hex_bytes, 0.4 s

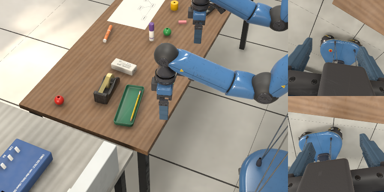R 195 1123 1469, 0 100 0, 14 0 99, 94. L 46 1105 1046, 0 100 0, 14 0 99, 94. Base. Camera 1337, -2 71 70, 100 2 0

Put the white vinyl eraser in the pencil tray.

800800800800800800000800800800800800800000AF7807802
